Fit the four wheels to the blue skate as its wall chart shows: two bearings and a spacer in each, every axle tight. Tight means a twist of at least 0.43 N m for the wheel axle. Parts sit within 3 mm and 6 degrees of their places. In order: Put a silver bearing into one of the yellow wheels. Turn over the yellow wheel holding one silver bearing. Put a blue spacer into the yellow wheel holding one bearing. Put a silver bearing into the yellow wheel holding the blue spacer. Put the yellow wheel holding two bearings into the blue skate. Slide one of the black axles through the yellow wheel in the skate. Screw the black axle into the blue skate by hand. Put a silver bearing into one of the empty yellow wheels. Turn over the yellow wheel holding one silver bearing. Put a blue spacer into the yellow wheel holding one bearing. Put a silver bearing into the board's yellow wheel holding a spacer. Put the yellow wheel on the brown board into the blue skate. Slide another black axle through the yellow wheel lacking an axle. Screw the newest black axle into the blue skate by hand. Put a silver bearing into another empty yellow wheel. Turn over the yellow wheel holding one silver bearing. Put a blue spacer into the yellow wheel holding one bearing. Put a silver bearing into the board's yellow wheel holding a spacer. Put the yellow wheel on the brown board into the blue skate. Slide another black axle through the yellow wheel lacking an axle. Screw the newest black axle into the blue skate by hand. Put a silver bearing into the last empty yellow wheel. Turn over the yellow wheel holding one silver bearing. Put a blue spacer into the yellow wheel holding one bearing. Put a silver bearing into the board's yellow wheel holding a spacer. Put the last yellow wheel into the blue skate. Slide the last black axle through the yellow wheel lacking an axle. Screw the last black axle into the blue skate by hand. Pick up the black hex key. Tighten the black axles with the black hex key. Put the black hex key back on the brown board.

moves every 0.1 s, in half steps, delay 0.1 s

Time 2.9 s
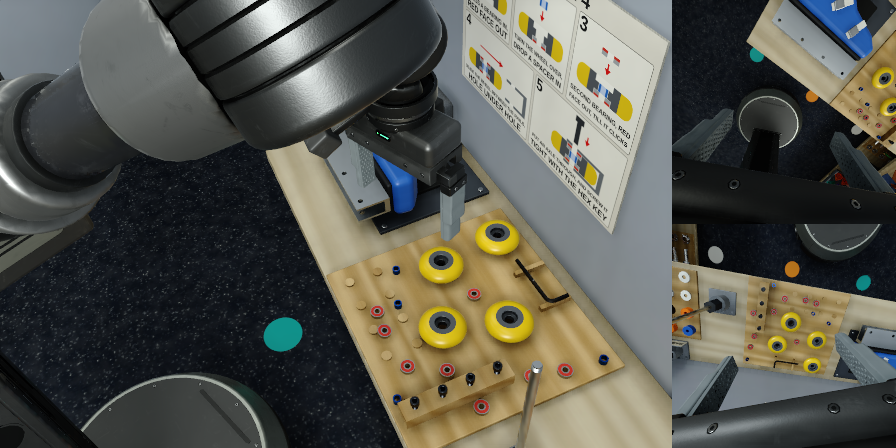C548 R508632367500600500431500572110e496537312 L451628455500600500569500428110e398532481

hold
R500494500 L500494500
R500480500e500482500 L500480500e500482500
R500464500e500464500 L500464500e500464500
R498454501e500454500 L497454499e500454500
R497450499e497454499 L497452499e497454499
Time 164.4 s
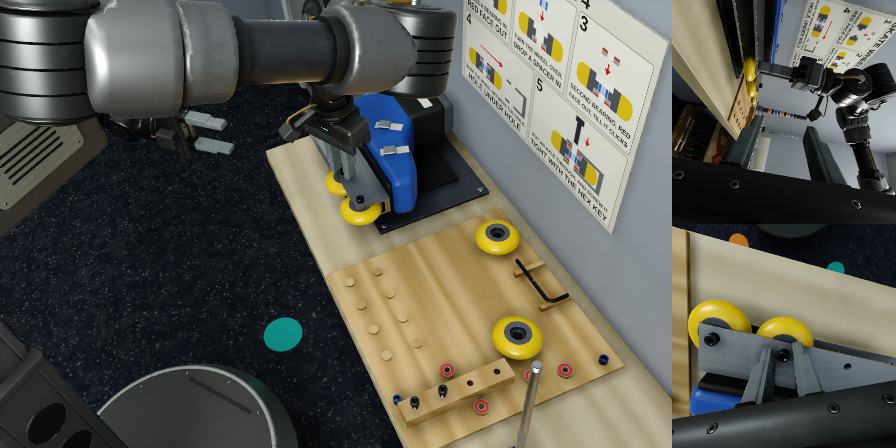C548 R484700455500600500423500564021e513609407 L435684467591500460500400499046e315659476

R500500500500386500500e504478509
R501498502502382499500
R500498500500382500500
R499500498500382500500e501478513
R500500500500382500500
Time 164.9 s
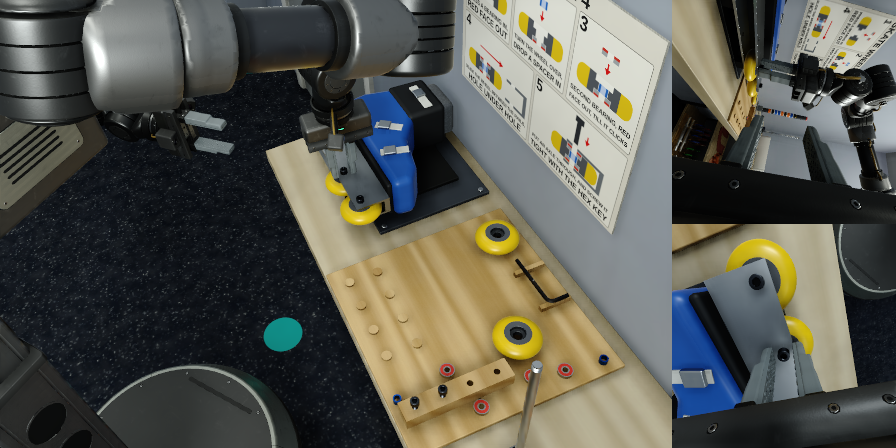C548 R484700455500600500407500462021e514604409 L435684467591500460500400499046e315658476

R500498500500382500500
R500500500500380500500
R498500501500382500500e500474515
R500498500500382500500
R500498500500382500500
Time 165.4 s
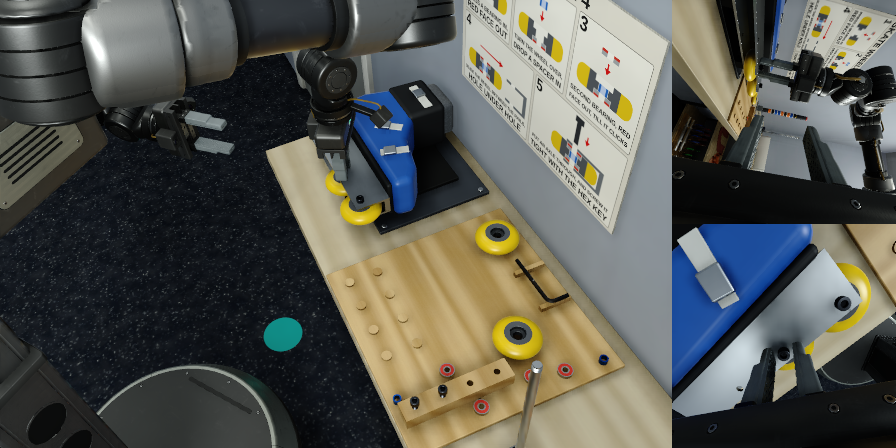C548 R484700455500600500493500400021e514598413 L435684467591500460500400499046e315658476

R500500500500380500500
R500500500500382500500e497474517
R499500498500382500500
R500498500500382500500
R500498500500382500500e500490504
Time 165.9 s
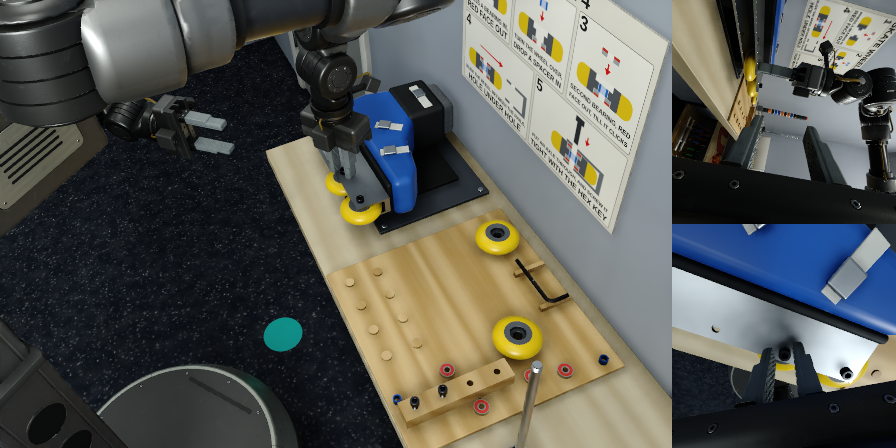C548 R484700454500600500587500451021e513592417 L435684467591500460500400499046e315658476

R500498500500382500500
R501500497500384500500e500500500
R500500500500380500500e502506495
R500500500500382500500
R500500500500392500487e499496503
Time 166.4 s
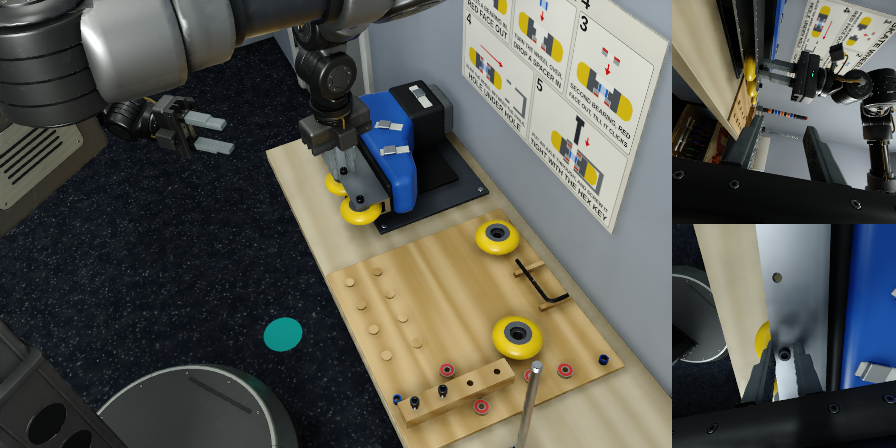C548 R484700454501600500582500557021e513590418 L435684467591500460500400499046e315658476

R500500500500432500500
R500500500500476500500
hold
R500500500501508502500
R500500500501550502495
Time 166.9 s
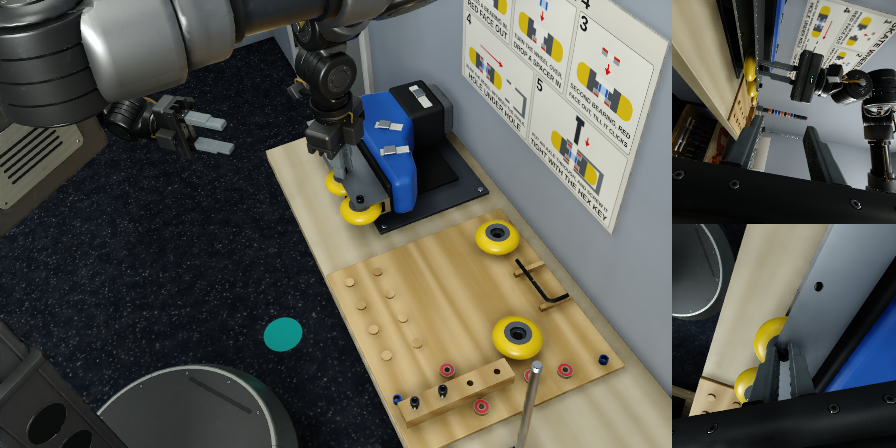C548 R484700455501600500552499585012e512590419 L435684467591500460500400499046e315658476

R500500500500596500500
R499500498500614500500
R499500498500618500500
R499500498498620501500
R499500498498620501500
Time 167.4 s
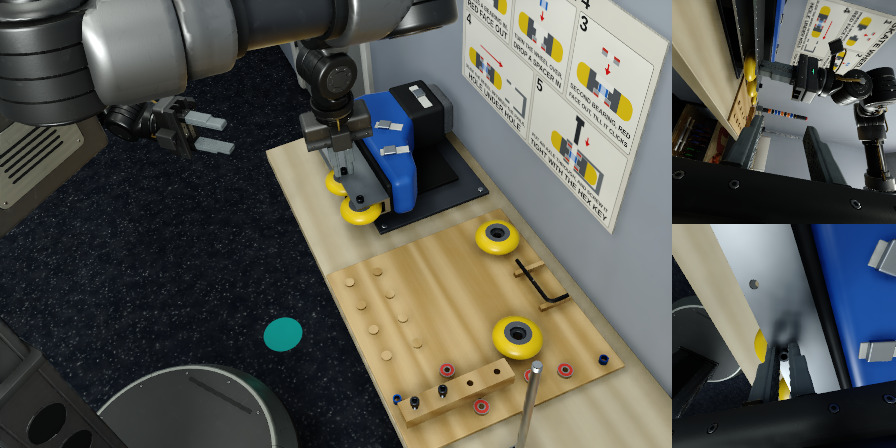C548 R484700455500600500599500510012e514595415 L435684467591500460500400499046e315658476

R497500499500618500500
R497500499500618500500e500520489
R497500499500618500500
R497500499500620500500
R497500499500618500500
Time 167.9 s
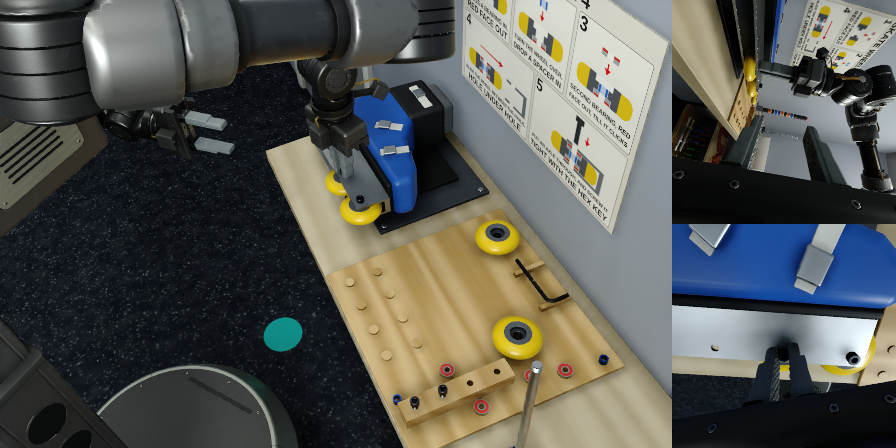C548 R484700455500600500552500415012e514601411 L435684467591500460500400499046e315658476

R497500499500618500500
R497500499501618502500e499516492
R497500499501618502500
R498500501500618500500e498510495
R498500501500618500500e498502501
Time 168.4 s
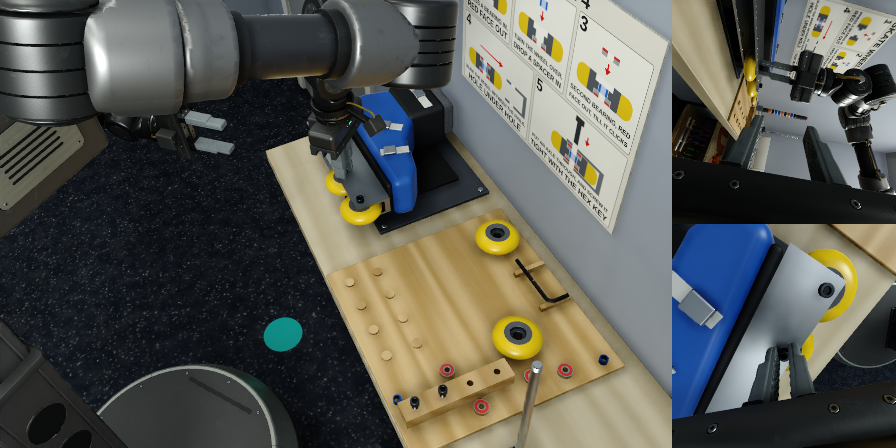C548 R484700454500600500446500416012e514607408 L435684467591500460500400499046e315659476

R498500501500620500500
R498500501500618500500e500500500
R498500501501618502500
R498500501501618502500e500500500
R498500501500618500500e501496502
